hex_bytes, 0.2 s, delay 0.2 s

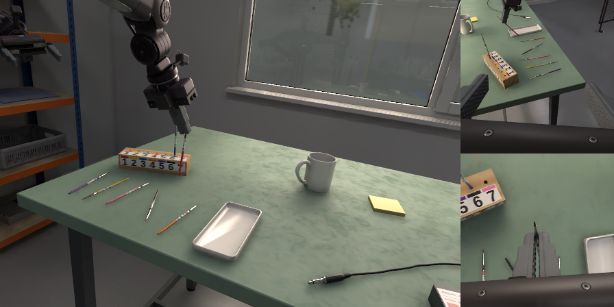R -95 216 752, 35 91 23, 89 -24 -39, 4. L -562 105 961, 73 33 -60, -66 13 -74, 110. Camera 380, 3 34 94, 100 -9 0

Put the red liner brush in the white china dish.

7039318E27A966273EFFF800800800800800800000
